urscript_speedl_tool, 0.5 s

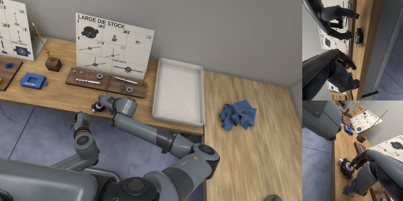R -89 825 373, -7 99 9, -77 -11 62, 61, tips 17 8 124, 27 85 125, 6 85 125, -13 40 67. L -226 812 285, -70 67 23, -27 4 -96, 16, tips 17 -24 124, 26 -69 125, 6 -44 75, -13 -40 66. Base. Camera 882, 16 87 47, 98 -18 0

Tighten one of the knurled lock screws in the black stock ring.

speedl(in_tool([0.000, 0.000, 0.000, 0.00, 0.00, 0.00]), a=5) # right
rq_move(94) # right
set_thumb([0.000, 0.000, 0.000]) # right
set_index([0.000, 0.000, 0.000]) # right
set_middle([0.000, 0.000, 0.000]) # right
set_ring([0.000, 0.000, 0.000]) # right
speedl(in_tool([0.020, -0.020, 0.014, -0.12, 1.04, -0.73]), a=5) # left
rq_move(219) # left
set_thumb([0.000, -0.004, 0.000]) # left
set_index([-0.001, 0.000, 0.000]) # left
set_middle([0.000, 0.000, 0.003]) # left
set_ring([0.000, 0.000, 0.000]) # left
set_base([0.000, 0.000, 0.000])
